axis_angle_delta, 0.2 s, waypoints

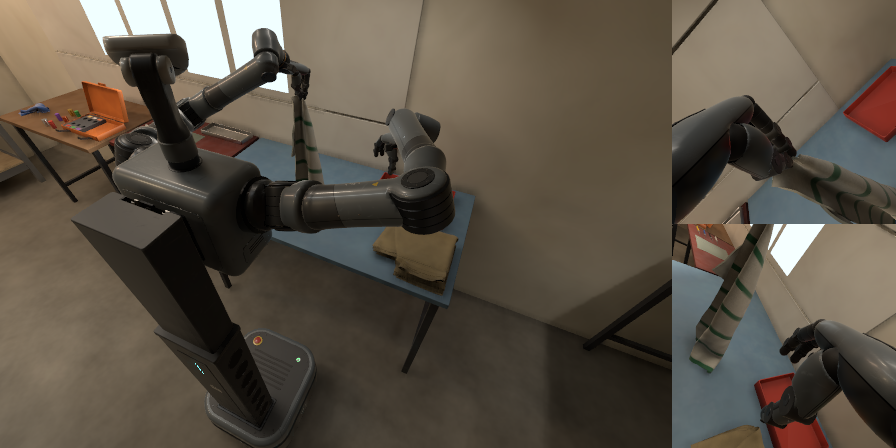R 517 -323 423, 13 12 -98, 72 67 18, 72, tips 17 3 123, 28 91 124, 6 91 124, -17 91 121. L 606 19 549, 16 1 -99, -96 23 -16, 0, tips 13 -39 123, 23 -47 124, 6 -51 126, -13 -48 121. Base. Camera -324 -508 965, 66 28 -70, 40 -92 1

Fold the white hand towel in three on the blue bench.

right position: 0.0 0.0 -0.1; rotation: -0.09 0.26 -0.96 0.9; gripper: 7.2; thumb: 0.0 0.0 0.0; index: 0.0 0.0 0.0; middle: 0.0 0.0 0.0; ring: 0.0 0.0 0.0
left position: 0.2 -0.4 1.8; rotation: 0.26 0.06 -0.96 6.7; gripper: 0.0; thumb: 0.7 -2.9 -1.4; index: -0.2 1.6 -0.8; middle: 0.0 1.2 -0.6; ring: 0.0 0.0 0.0
base: 0.0 0.0 0.0
